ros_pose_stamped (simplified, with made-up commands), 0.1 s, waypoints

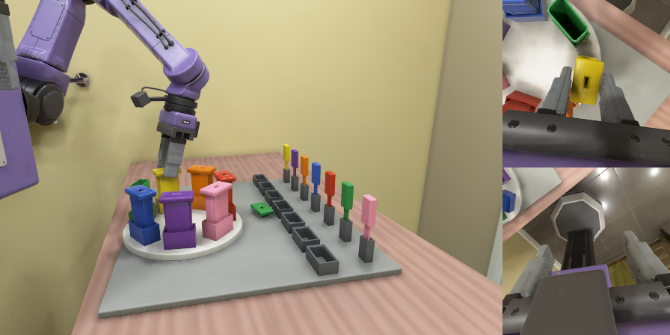R 335 -130 1177, 0 0 -100, 0 -100 0, 94. L 374 235 989, -21 -18 -96, -65 76 0, 38. Base. Camera 646 -385 1174, -14 95 -27, 99 14 -1
right_pose: {position: {x: 0.3346, y: -0.1300, z: 1.1773}, orientation: {x: -1.000, y: 0.000, z: 0.000, w: 0.000}}
right_gripper: {position: 0.0940}
left_pose: {position: {x: 0.3737, y: 0.2354, z: 0.9895}, orientation: {x: 0.346, y: -0.928, z: 0.048, w: 0.131}}
left_gripper: {position: 0.0384}
base: {forward: 0.0000, left: 0.0000, turn_left: 0.000}

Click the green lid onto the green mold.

right_pose: {position: {x: 0.3345, y: -0.1300, z: 1.1769}, orientation: {x: -1.000, y: 0.000, z: 0.000, w: 0.000}}
left_pose: {position: {x: 0.3778, y: 0.2362, z: 1.0282}, orientation: {x: 0.347, y: -0.928, z: 0.049, w: 0.128}}
base: {forward: 0.0001, left: 0.0000, turn_left: 0.000}
